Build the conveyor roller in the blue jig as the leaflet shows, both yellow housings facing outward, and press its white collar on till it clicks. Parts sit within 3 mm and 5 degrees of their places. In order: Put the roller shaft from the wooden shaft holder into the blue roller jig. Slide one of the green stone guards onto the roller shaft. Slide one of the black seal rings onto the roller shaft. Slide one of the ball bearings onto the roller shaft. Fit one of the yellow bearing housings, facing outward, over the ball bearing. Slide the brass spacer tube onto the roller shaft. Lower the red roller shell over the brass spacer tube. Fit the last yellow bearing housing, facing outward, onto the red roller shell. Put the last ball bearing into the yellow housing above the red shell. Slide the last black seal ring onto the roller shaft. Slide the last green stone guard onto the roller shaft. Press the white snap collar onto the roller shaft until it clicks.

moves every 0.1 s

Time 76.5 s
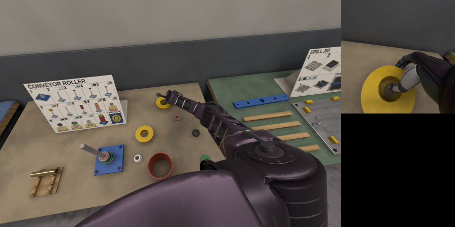C558 R491669382461591514533500594046t512510604i520568605m505569605r492534556l483533550e541602306

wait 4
R499498500
hold
hold
hold
Rt500506500i500495500m500495500
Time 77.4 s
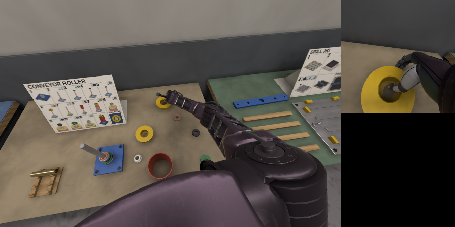C558 R491668382461591514534500594046t512510604i520568605m505569605r492534556l483533550e541602306

hold
Ri500495500m500495500
Rt500504500i500495500m500495500
Rt500503500i500495500m500495500
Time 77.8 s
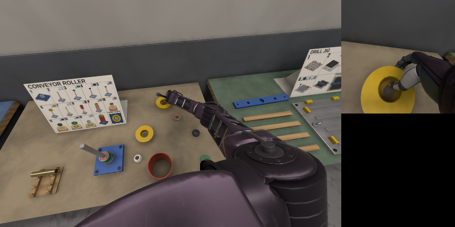C558 R491668382461591514534500594034t512516604i520563605m505563605r492534556l483533550e541602306

Rt500503500i500495500m500495500
Rt500503500i500495500m500495500
Rt500504500i500495500m500495500
Ri500495500m500495500
